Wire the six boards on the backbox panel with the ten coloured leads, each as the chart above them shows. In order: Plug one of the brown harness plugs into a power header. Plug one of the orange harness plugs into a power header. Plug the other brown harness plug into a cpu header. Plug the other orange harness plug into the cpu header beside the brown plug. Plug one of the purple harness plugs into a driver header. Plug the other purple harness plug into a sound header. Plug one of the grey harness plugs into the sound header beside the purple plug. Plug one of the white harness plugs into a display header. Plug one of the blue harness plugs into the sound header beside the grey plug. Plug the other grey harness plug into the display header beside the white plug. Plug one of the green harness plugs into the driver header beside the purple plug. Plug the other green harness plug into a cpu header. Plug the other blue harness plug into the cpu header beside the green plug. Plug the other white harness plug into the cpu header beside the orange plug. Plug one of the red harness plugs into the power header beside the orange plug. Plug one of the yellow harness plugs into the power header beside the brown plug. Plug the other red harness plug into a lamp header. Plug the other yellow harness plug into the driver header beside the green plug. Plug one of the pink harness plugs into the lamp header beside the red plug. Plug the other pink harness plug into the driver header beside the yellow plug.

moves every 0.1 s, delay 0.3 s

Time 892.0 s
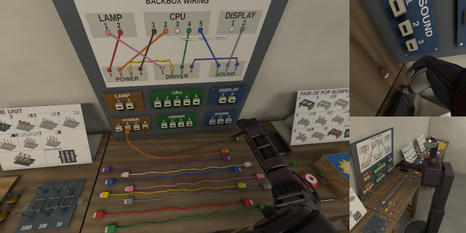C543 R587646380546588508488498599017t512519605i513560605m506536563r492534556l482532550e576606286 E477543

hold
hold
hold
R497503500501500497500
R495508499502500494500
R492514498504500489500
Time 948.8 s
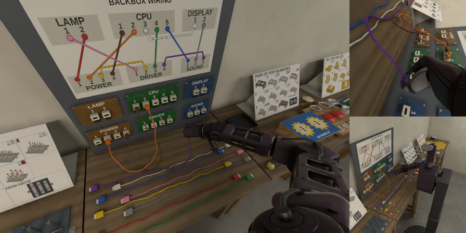C543 R510636372489573567401497486007t512525604i513551605m506537553r491536547l482535543e583581303 E477543

R475498509499483501500t501514496i502487496
R479500512500488500500t502517494i502485494
R483502515500492500500t502515495i502487495
R488504516t501513496i501488496
R491504516i501488496
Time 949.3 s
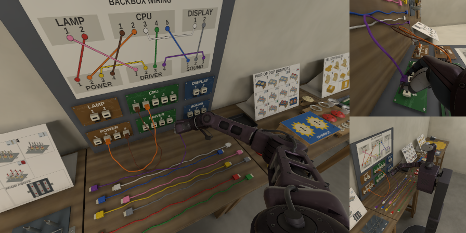C543 R499636377471574561408497461008t513524605i513552606m506537553r491536547l482535543e570587310 E477543

R494502512t501512497
R496501507
R498500503
hold
hold
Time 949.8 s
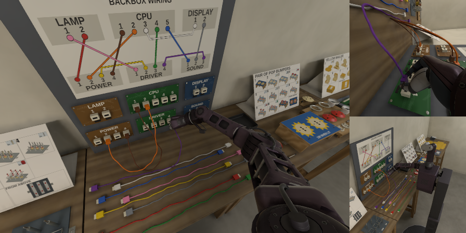C543 R494638384469574560410496457008t513524605i513552605m506537553r491536547l482535543e560589314 E477543

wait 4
R500499498
hold
hold
hold
R498499501500499500500
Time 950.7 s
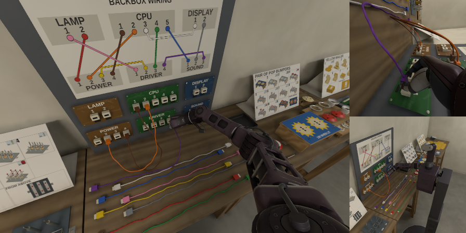C543 R494638385469574560409496458008t513524605i513552605m506537553r491536547l482535543e560589315 E477543

R497499503500498500500
R497498503t500513496
R498499502
R498499502
R498499502
R499500501502500500500e500498502
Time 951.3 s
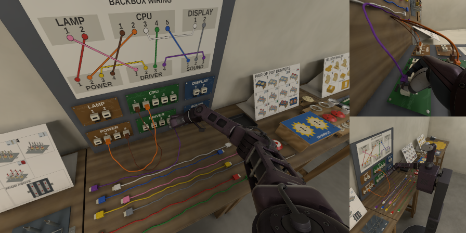C543 R494638386468574559410496456008t512524605i513552605m506537553r491536547l482535543e557589316 E477543

R499500501
R498498501500500499500
R498498502497500498500t501513496i502486495
R498499502498500498500t501516495i503484494
R498500501501500499500t501518494i503481493
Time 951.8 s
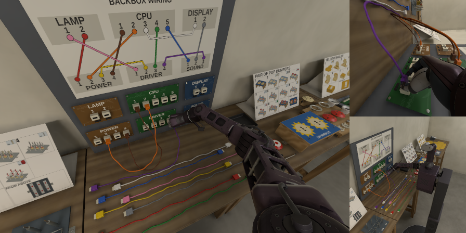C543 R493638388468573560410497456008t512525604i513552605m506537553r491536547l482535543e556588317 E477543

R498500501502500500500t502521493i504479492
Rt501523491i504477490
Rt502526490i505475489
hold
hold
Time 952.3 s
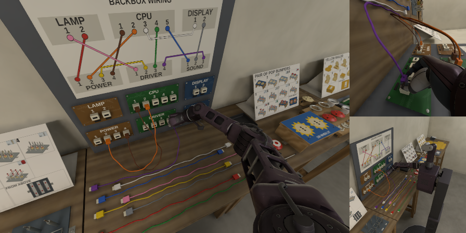C543 R493637388469574560410498456007t513525604i513551605m506537553r491536547l482535543e555588318 E477543

R498501501504500502500t503530487i506472486
R499503502506500503500t504537481i507466479
R498501503502499501500t504538480i508465478
R497498504496499497500
R497496505495499496500
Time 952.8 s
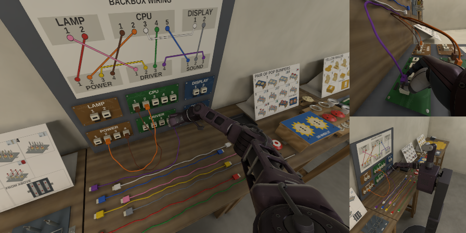C543 R493638388468572562410498456007t513525605i513551605m506537553r491536547l482535543e556589317 E477543

R496497505496499497500
R496500505502499500500
R497503504508499502500
R497505504510500503500
R497504504509500503500
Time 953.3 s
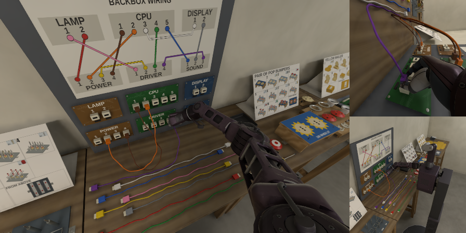C543 R492637389469575558412499453006t513525604i513551605m506537553r491536547l482535543e553588319 E477543

R497500505500500500500
R496497506491500496500
R495494507486500494500
R495494507487500494500
R496499506498500498500
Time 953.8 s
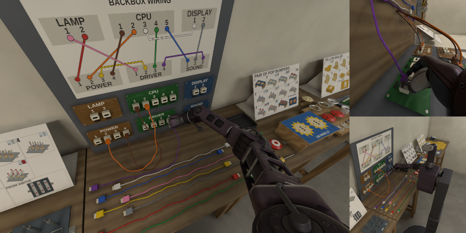C543 R492638390467570563412501452006t514526604i513551605m506537553r491536547l482535543e552589319 E477543

R497504504509500503500
R498506503515500506500
R498506503514500506500t501537480i508464477
R498502503503500501500
R497498505493500496500e489489510
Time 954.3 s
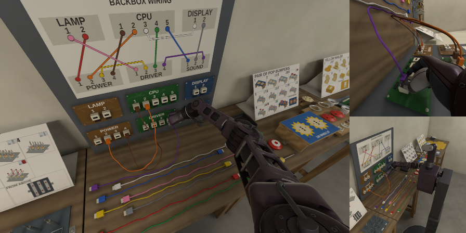C543 R492638390468574559412501452006t515526604i513551605m506537553r491536547l482535543e552589319 E477543

R496498505493500496500e489488510
R496498504497500499500
Rt501536481i508464477
hold
R497500503501500500500t501536480i508463476
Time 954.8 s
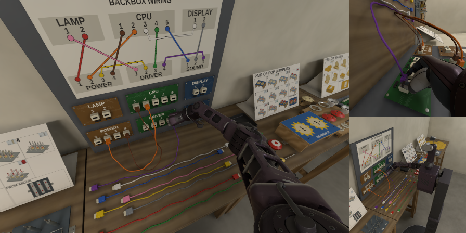C543 R492638390468574560413502452006t514526604i513551605m506537553r491536547l482535543e551587320 E477543

R497502503505501502500
R497503503508502504500
R497501504502501501500
R496498505494500497500
R495497506490500495500
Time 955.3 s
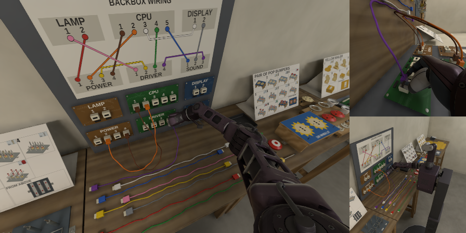C543 R492638391467569564412502453006t514526604i513552605m506537553r491536547l482535543e553589318 E477543

R495496506490500495500i508462475
R496498504498500499500
R497501503507500503500
R498503503512500505500
R497504503511500504500t499535481
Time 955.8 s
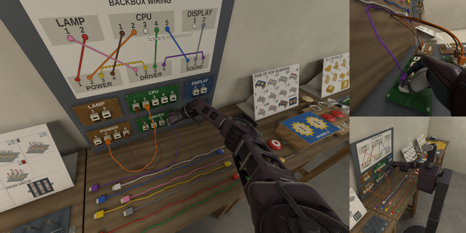C543 R492637391471578555412501452006t515527604i513552605m506537553r491536547l482535543e549586321 E477543

R497502504503500501500
R496499505495500498500
R495499506494500497500i508461474
hold
hold
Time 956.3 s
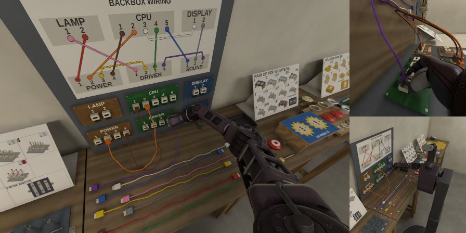C543 R492638391468572562412502452005t514527604i513553605m506537553r491536547l482535543e551588319 E477543

hold
R498500502t498519493i503477491
R499499499t500499500i500499500
R500500498t500498500i499502500
R500500498t499497500i498504500
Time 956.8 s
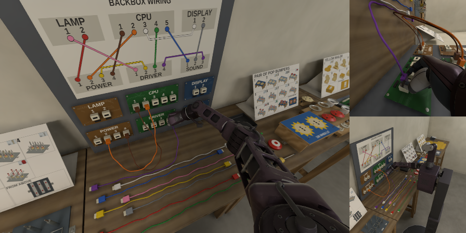C543 R492638391469574560412502452006t514527604i514553605m506537553r491536547l482535543e551588320 E477543

R500496497t499493500i499507500m500499502r500500501l500500501
R500492495t498493500i499507499m500500505r500499504l501498502
R502487492t498495500i499503499m500499506r500499503l500498504
R504482490t499499500m500499506r500499505l500499503e519490499
R504482489i500499500m500500505r500500503l500500502
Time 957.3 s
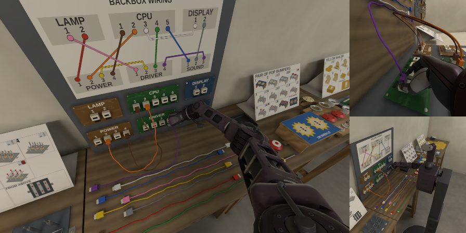C543 R492636389469574560412502452016t514520604i513560606m506537555r492535548l482534544e554587318 E477543

R502485491r500500503l500501503
R501491494
Rr500500502l500500501
Rl500500501
hold
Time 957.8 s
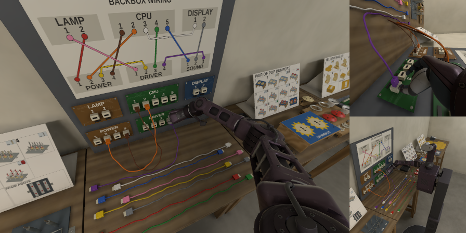C543 R494628385469574560412502452017t513519604i513560605m506537562r492535554l482534549e562583317 E477543

Rr500499501
hold
R499499498499500500500
R500499493498501501500l501499501
R500498487496504502500
R501497477492507504500
R502496468489509505500
R502496463488510505500
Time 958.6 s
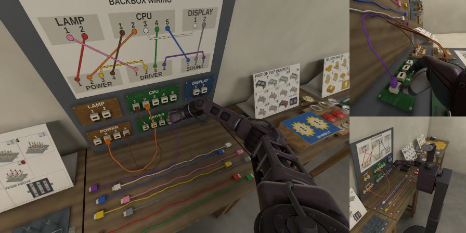C543 R495629383469575559411500453017t513519604i513560605m506537562r492534556l482533550e564583316 E477543

R502496461487511506500e527490486
R502496461486511506500e526487486
R502496462486511506500
R498496463486512506500
R492496465486512506500
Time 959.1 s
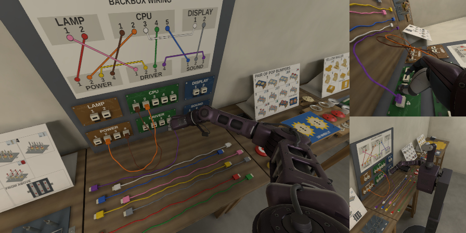C543 R496627366472583547405484472017t513519604i513560605m506537562r492534556l482533550e578578309 E477543

R481496469486512506500
R471497473486511506500
R463497476486511506500
R461497478486512506500
R460496479486513507500
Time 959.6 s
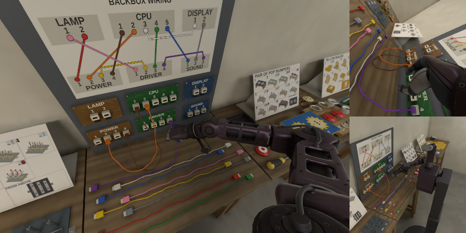C543 R491625348471590532405469499017t513519604i513560605m506537562r492534556l482533550e582576307 E477543

R461496478486513507500
R461496478486512506500
R461496478487512506500
R460497478487512506500
R461497478486512506500
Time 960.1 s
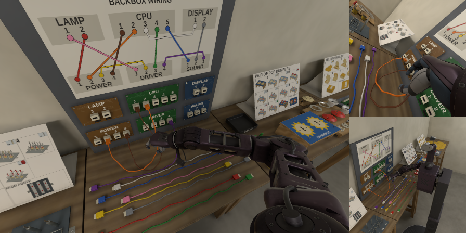C543 R470624335465592515412462528017t513519604i513560605m506537562r492534556l482533550e569593307 E477543

R463497479487512506500
R465497480488511505500
R473498484491508504500
R482499490494505503500
R491500495
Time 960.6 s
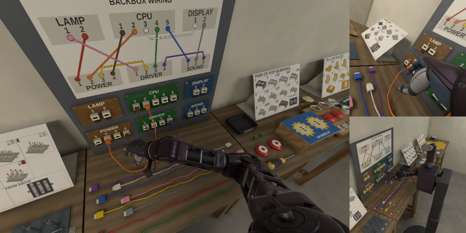C543 R450622324457590501425464556017t513519604i513560605m506537562r492534556l482533550e549610302 E477543

hold
R499500498500500500500
hold
Re502497504
Re506487514
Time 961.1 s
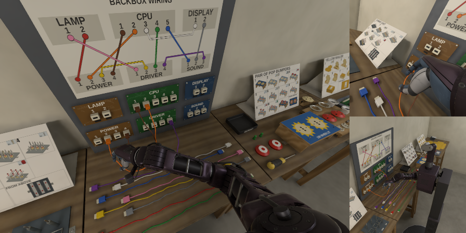C543 R443622320453588496431466563017t513519604i513560605m506537562r492534556l482533550e544613300 E477543

Re509478523
Re508473526
Re506471525
Re504470523
Re502470522
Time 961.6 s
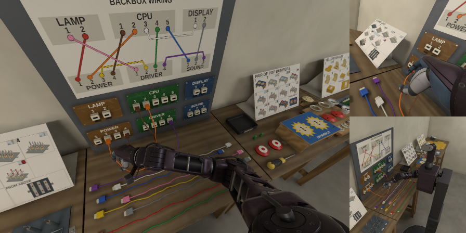C543 R443622320453588497431466563017t513519604i513560605m506537562r492534556l482533550e547605308 E477543

Re500470521
R500499500e499476516
Re499487508
hold
hold
